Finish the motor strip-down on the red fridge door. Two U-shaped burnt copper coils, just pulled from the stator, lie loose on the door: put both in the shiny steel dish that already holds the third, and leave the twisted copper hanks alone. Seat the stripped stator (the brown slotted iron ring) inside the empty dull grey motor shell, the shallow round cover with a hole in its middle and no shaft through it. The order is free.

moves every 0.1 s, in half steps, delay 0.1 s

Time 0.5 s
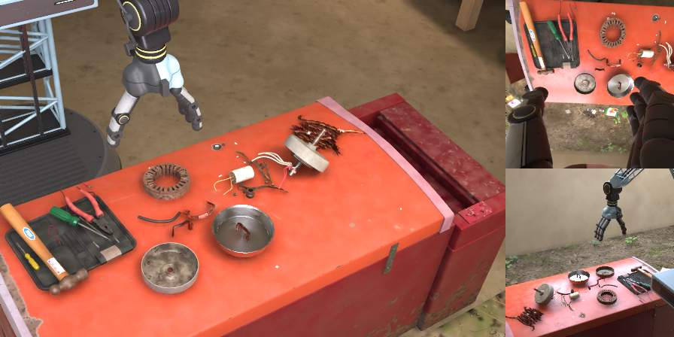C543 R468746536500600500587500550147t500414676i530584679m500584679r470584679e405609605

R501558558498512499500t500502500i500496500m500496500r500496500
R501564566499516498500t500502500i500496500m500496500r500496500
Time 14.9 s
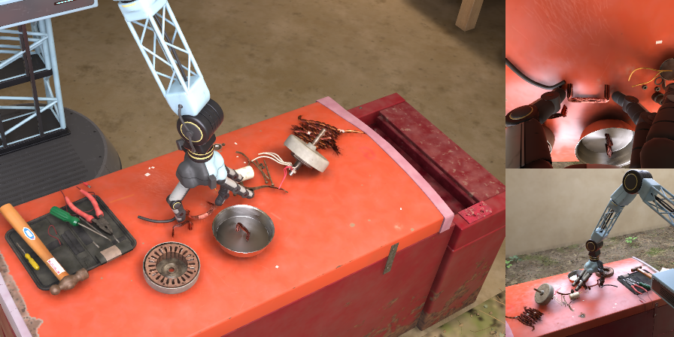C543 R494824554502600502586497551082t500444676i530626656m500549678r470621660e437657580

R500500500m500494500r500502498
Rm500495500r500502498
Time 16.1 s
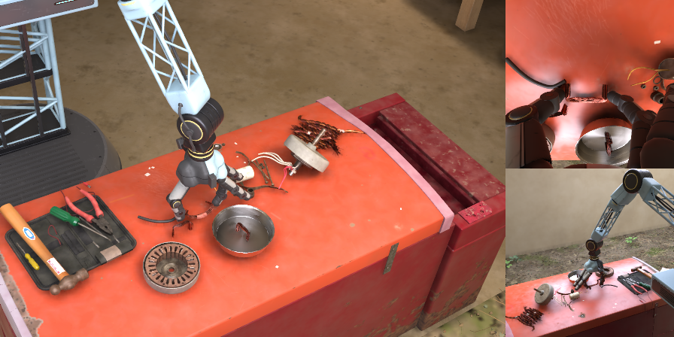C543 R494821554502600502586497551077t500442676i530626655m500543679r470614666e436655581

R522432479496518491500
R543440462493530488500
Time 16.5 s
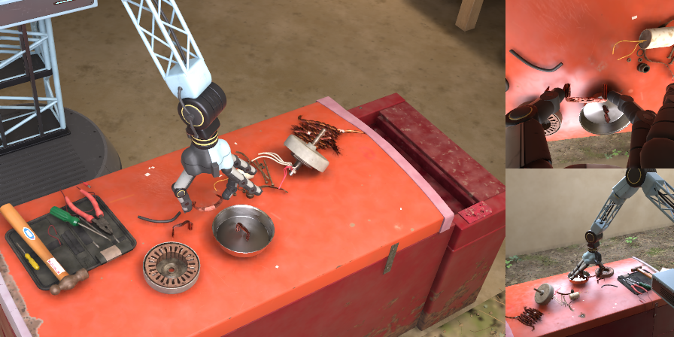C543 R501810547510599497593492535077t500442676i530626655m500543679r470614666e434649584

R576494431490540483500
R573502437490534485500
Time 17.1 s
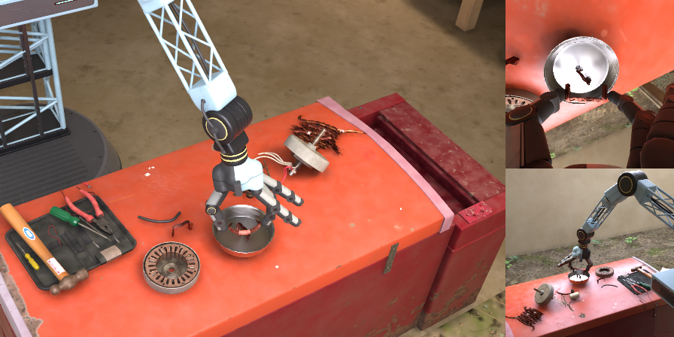C543 R522811529521596484598480504077t500442676i530626655m500543679r470614666e443659586

R502504499
hold
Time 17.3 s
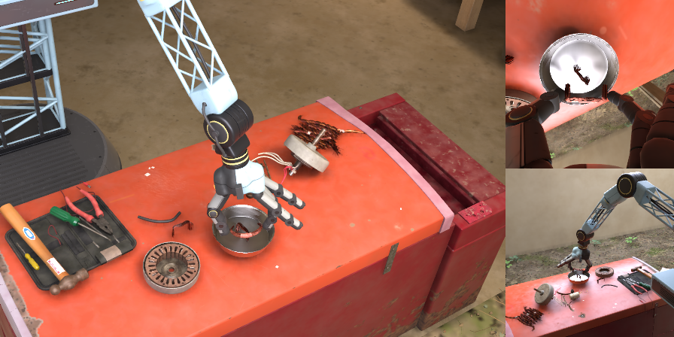C543 R522811529521596484598479504077t500442676i530626655m500543679r470614666e444660586

hold
hold
hold
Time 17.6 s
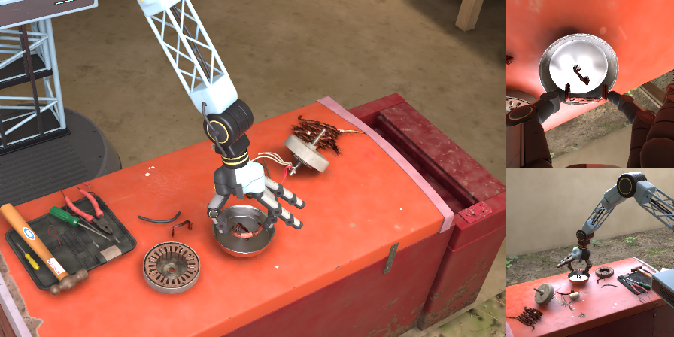C543 R522811529521596483598479505077t500442676i530626655m500543679r470614666e444660586

R500508500500502500500
R501518498
R501528498
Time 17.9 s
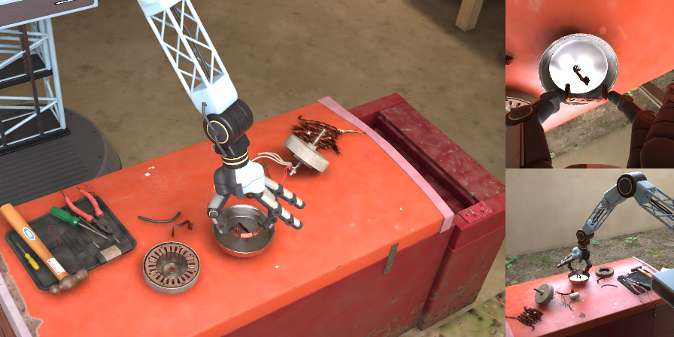C543 R522812529521596483598479504077t500442676i530626655m500543679r470614666e444660586

R499530498
R500524500
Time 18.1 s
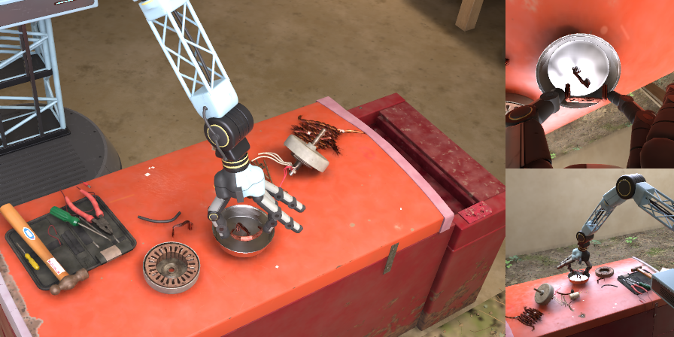C543 R522816528521596483598479504077t500442676i530626655m500543679r470614666e445664585

R500516500498502499500
hold
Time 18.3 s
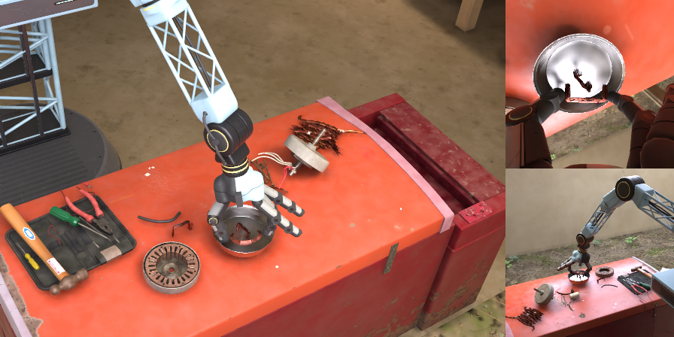C543 R523818528521596483598479503077t500442676i530626655m500543679r470614666e446665586

hold
Rr500502498
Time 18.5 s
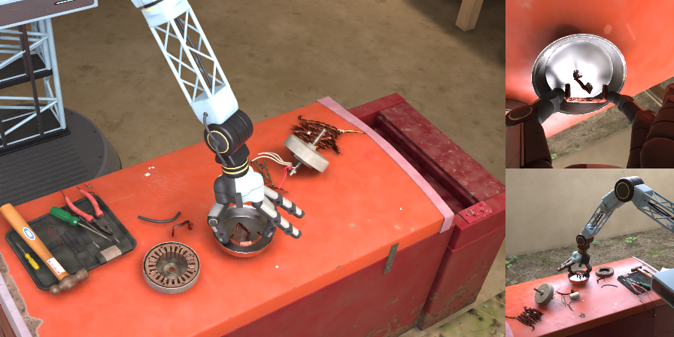C543 R523818528521596483598479503077t500443676i530626655m500543679r470614666e446665586

R500502500
Rt500501500m500498500r500502498
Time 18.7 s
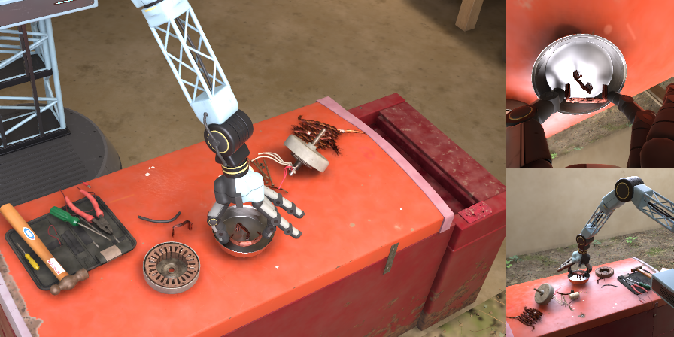C543 R522818528521596482598479503077t500443676i530626655m500543679r470612667e447665586

Rm500499500r500503498
Rt500499500m500501500
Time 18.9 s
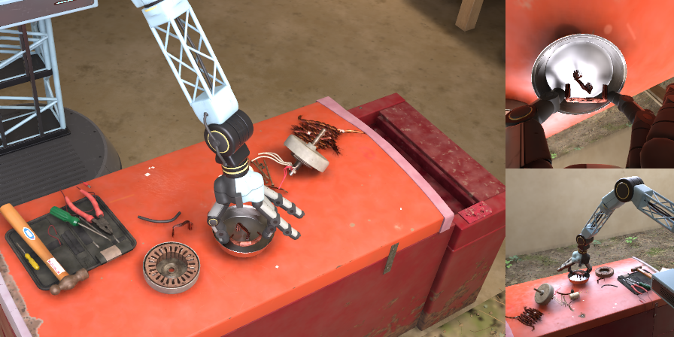C543 R522818528521596482598480503077t500443676i530626655m500543679r470610669e447665586

hold
Rt500498500m500501500
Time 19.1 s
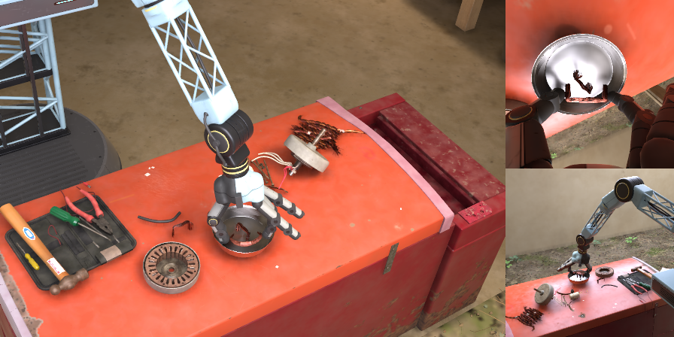C543 R522818528521596482598480503078t500443676i530626655m500544679r470612668e447665586

Rt500498500m500501500
Rt500495500m500503500
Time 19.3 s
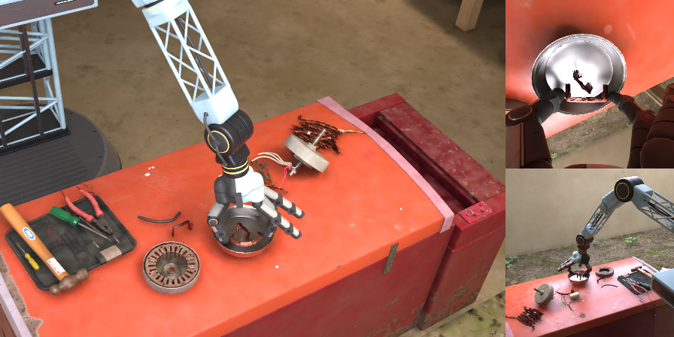C543 R522818528521596482598480503079t500442676i530626655m500544679r470614666e447665586

Rt500494500
Rt500494500m500503500
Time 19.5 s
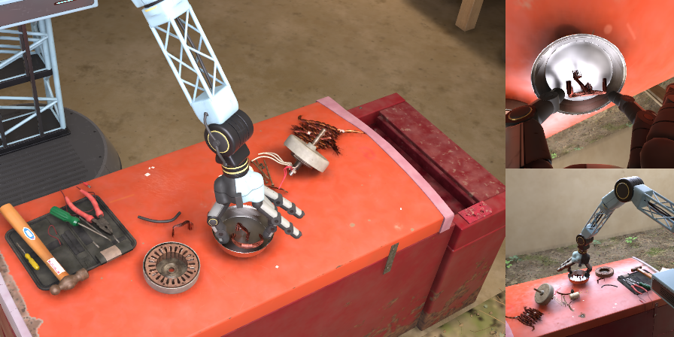C543 R522818528521596482598480503080t500442676i530626655m500545679r470614666e447665586

Rt500494500
hold
Rt500495500
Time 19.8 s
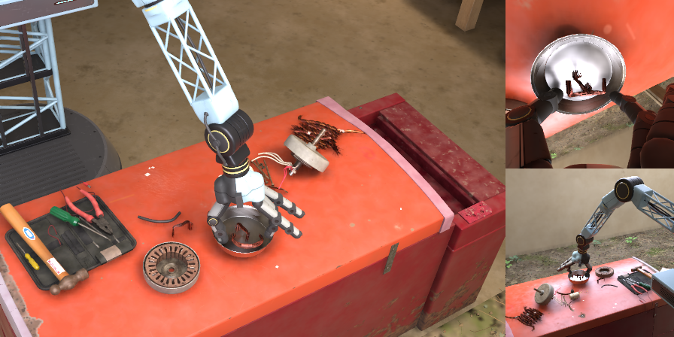C543 R523818528521596482598480503086t500439676i530626655m500548679r470614666e447665586

Rt500495500
R498498499
R498490499t500495500
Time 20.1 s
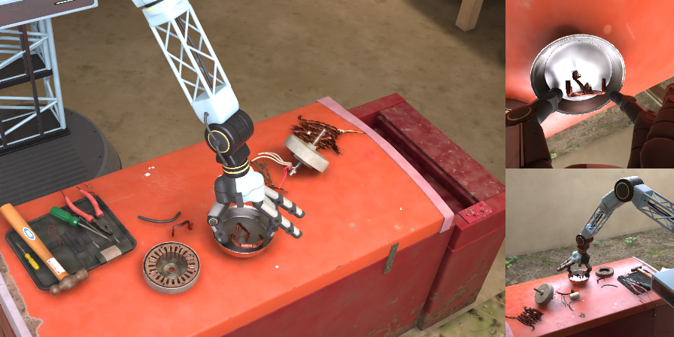C543 R523818528521596482598480503086t500438676i530626655m500548679r470614666e447665586

R498476499
R500466500e494476509
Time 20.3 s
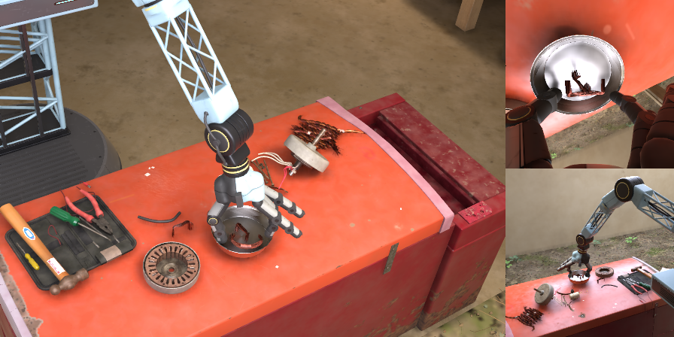C543 R522817528521596482598479503089t500436676i530626655m500548679r470614666e446663586

R502470501t500501500m500501500r500502498e495478509
R502480501t500504500i500499501m500504500r500506495e497486505
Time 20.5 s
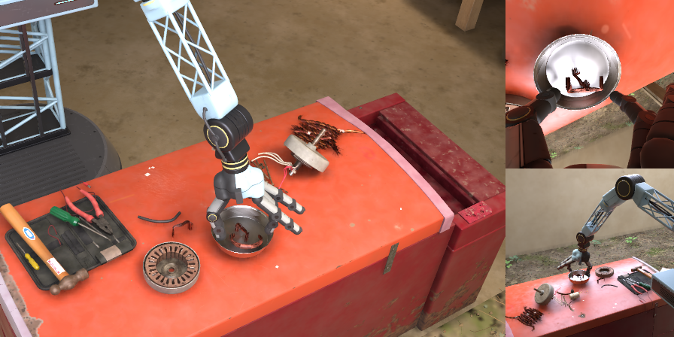C543 R522814528521596482598479503090t500434676i530626655m500548679r470614666e445662587

R500490500t500505499m500506499e498494501
Rt500505499r500510492e498498499
